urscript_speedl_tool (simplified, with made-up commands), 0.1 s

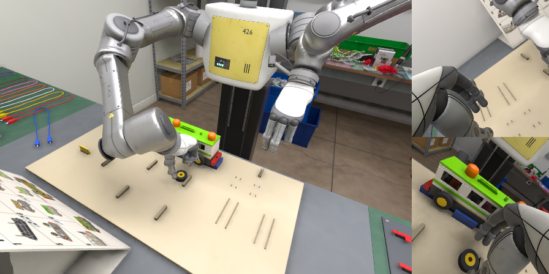R -46 450 457, 2 100 2, 53 -3 85, 49, tips 13 18 134, 26 83 135, 7 83 136, -11 43 71. L 188 321 431, 0 100 0, 47 0 88, 33, tips 14 -26 134, 26 -75 135, 7 -75 135, -11 -44 71. Base. Camera 505, 4 59 80, 100 -6 0

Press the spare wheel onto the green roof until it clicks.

right: speedl(in_tool([0.003, 0.000, 0.034, 0.00, 0.00, 0.00]), a=5)
right: rq_move(135)
right: set_thumb([0.000, 0.000, 0.000])
right: set_index([0.000, 0.000, 0.000])
right: set_middle([0.000, 0.000, 0.000])
right: set_ring([0.000, 0.000, 0.000])
left: speedl(in_tool([0.000, 0.000, 0.000, 0.00, 0.00, 0.00]), a=5)
left: rq_move(174)
left: set_thumb([0.000, 0.000, 0.000])
left: set_index([0.000, 0.000, 0.000])
left: set_middle([0.000, 0.000, 0.000])
left: set_ring([0.000, 0.000, 0.000])
set_base([0.000, 0.000, 0.00])
